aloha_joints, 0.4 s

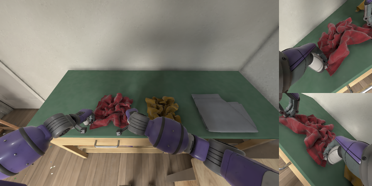R joints 37 18 -68 106 1 -76 55, 367 47 146, 1 0 -100, 96 29 1, 0, tips 16 52 118, 21 59 124, 4 55 123, -12 56 122. L joints 5 58 -27 115 22 -48 42, 367 276 146, 1 0 -100, -99 10 -1, 0, tips 16 -46 120, 21 -58 124, 4 -56 123, -13 -56 122. Torso joints 528. Base. Head 0 49. Camera 96 0 713, 66 0 -75, 0 -100 0
[0.092, 1.010, -0.473, 2.014, 0.377, -0.845, 0.733, 0.00, 0.016, -0.046, 0.120, 0.021, -0.058, 0.124, 0.004, -0.056, 0.123, -0.013, -0.056, 0.122, 0.641, 0.320, -1.193, 1.847, 0.020, -1.325, 0.968, 0.00, 0.016, 0.052, 0.118, 0.021, 0.059, 0.124, 0.004, 0.055, 0.123, -0.012, 0.056, 0.122, 0.528, 0.000, 0.000, 0.000, 0.001, 0.851]

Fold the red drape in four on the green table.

[0.098, 1.007, -0.476, 2.013, 0.380, -0.849, 0.730, 0.00, 0.019, -0.064, 0.111, 0.020, -0.040, 0.118, 0.005, -0.049, 0.121, -0.013, -0.053, 0.122, 0.643, 0.319, -1.192, 1.844, 0.022, -1.326, 0.966, 0.00, 0.019, 0.065, 0.111, 0.020, 0.044, 0.119, 0.004, 0.050, 0.121, -0.012, 0.055, 0.122, 0.527, 0.000, 0.000, 0.000, 0.001, 0.851]
